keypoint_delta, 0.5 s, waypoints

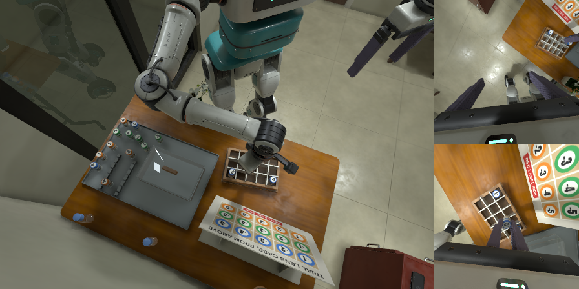R 125 724 208, 1 100 1, -78 1 -63, 22. L 424 472 422, 0 100 0, -93 0 -38, 128. Base. Camera 852, 1 93 37, 100 -1 0

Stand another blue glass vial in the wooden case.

R544514482490501490510500504 L500500500500500500500500500 B500500500
